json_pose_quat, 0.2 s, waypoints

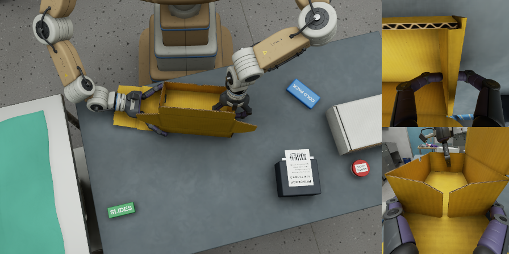R 413 -64 22, 10 97 -23, 99 -10 -1, 126, tips 0 -88 138, 0 90 136. L 450 140 26, 25 -6 -97, 10 99 -4, 15, tips 0 20 127, 0 -12 125. Base. Camera 789 0 1280, -24 1 -97, 3 100 0
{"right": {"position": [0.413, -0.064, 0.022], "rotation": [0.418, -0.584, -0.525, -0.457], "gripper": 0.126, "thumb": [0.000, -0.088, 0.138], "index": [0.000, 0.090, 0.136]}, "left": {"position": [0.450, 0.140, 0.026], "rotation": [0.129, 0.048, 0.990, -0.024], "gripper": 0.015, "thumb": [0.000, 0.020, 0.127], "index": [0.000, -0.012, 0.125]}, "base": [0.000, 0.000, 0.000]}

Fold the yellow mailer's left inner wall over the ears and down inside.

{"right": {"position": [0.413, -0.063, 0.022], "rotation": [0.418, -0.583, -0.526, -0.457], "thumb": [0.000, -0.081, 0.141], "index": [0.000, 0.081, 0.141]}, "left": {"position": [0.450, 0.141, 0.015], "rotation": [0.128, 0.050, 0.991, -0.007], "gripper": 0.001, "thumb": [0.000, 0.010, 0.125], "index": [0.000, -0.006, 0.125]}}
